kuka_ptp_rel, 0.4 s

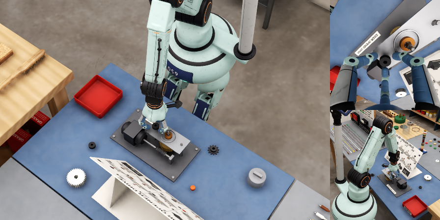R joints -15 25 129 -6 19 1, 345 99 109, 1 0 -100, 94 33 1, 39, tips 0 -27 147, 24 14 147, -24 14 146. Torso joints 282. Base. Camera 1095 720 1711, -43 -33 -84, -60 80 0

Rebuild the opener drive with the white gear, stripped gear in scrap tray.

PTP_REL {A1 0.03, A2 0.02, A3 -0.02, A4 -0.07, A5 0.01, A6 50.83}
